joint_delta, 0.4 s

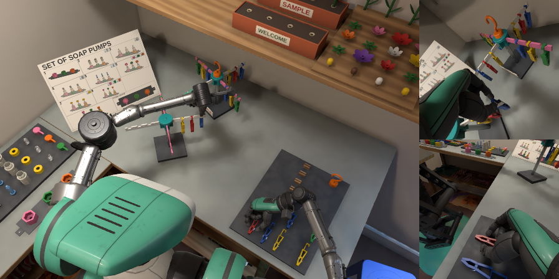R joints 55 72 -57 105 121 -78 -46, 371 -227 23, -49 11 -87, 21 98 0, 10, tips 15 29 124, 16 65 125, 6 43 74, -10 40 66, -21 39 59. L joints 115 16 -97 69 67 -90 85, 667 79 189, -2 1 -100, -83 -56 2, 1, tips 16 -34 124, 17 -56 125, 7 -45 63, -10 -43 55, -22 -42 50. Torso joints 179. Base. Camera -103 -246 1181, 54 20 -82, 35 -94 0

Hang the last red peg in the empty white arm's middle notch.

R500499500498499500499499t500499500i500500500m500500500r500500500l500500500 L500502502512500494509499t502490497i501509496m500500500r500500500l501500500 B500500500
